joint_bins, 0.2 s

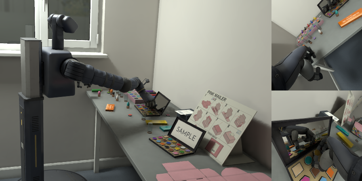R joints 71 6 -82 52 32 -97 129, 695 -135 14, 25 1 -97, 18 -98 4, 11, tips 17 27 106, 17 65 108, 7 43 70, -10 41 62, -21 39 57. L joints -8 33 24 139 51 -95 -5, 383 323 80, 4 2 -100, -94 34 -3, 22, tips 16 -21 106, 17 -72 108, 6 -43 74, -9 -40 66, -21 -39 59. Torso joints 598. Base. Camera -599 -1757 659, 56 79 -24, 82 -56 6

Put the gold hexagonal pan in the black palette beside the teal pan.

127 126 128 125 127 128 129 27 128 128 128 128 128 128 128 128 128 128 128 128 128 128 128 128 128 128 128 128 128 128 58 128 128 128 128 128 128 128 128 128 128 128 128 128 128 128 128 128 128 128
